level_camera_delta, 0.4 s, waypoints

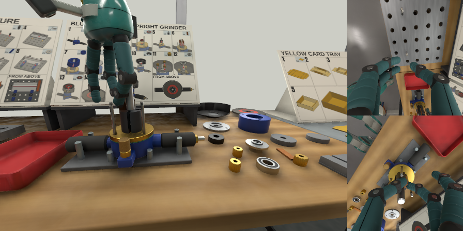R -99 32 219, -3 100 5, -77 -5 64, 24, tips 0 -4 143, 12 64 147, -12 9 144. L -479 -48 132, 0 100 0, 7 0 100, 19, tips 0 19 145, 12 -18 146, -12 -18 147. Base. Head -6 16. Camera 146, 0 27 96, 100 0 0

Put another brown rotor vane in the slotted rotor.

R500505499500500500503t500498500i500500500m500502500 L500500500500500500501t500501500i500499500m500500500 B500500500
